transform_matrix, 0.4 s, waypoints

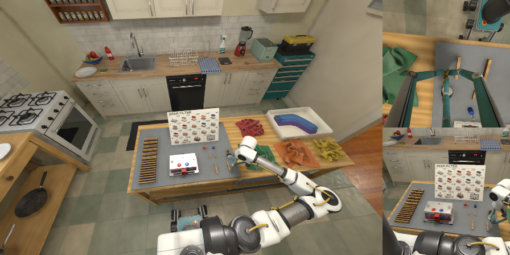R 415 -385 69, 1 0 -100, 42 91 0, 10, tips 0 -11 199, 8 5 199, -12 7 199. Base. Camera 84 -20 1004, 60 -6 -79, -11 -99 -1
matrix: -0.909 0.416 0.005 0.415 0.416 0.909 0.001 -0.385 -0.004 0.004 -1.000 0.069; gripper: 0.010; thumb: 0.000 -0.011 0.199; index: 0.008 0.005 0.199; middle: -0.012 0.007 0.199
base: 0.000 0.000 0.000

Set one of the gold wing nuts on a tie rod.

matrix: -0.931 0.365 0.006 0.425 0.365 0.931 0.002 -0.278 -0.005 0.004 -1.000 0.130; gripper: 0.000; thumb: 0.000 -0.002 0.196; index: -0.001 0.000 0.195; middle: 0.000 -0.002 0.194
